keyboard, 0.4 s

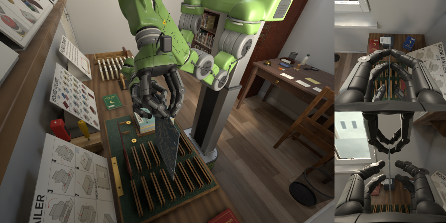R -21 280 329, 40 0 -92, -92 0 -40, 20, tips 19 -18 146, 18 18 146, -18 19 146, -18 -18 146. L 10 230 258, 27 74 -61, -92 0 -40, 0, tips 18 7 146, 18 -6 146, -18 -8 146, -18 6 146. Base. Camera 695, 3 66 75, 100 -5 0

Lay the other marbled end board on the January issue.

R> x12 thumb 0 6 0 index 0 -8 0 middle 0 -6 0 ring 0 7 0
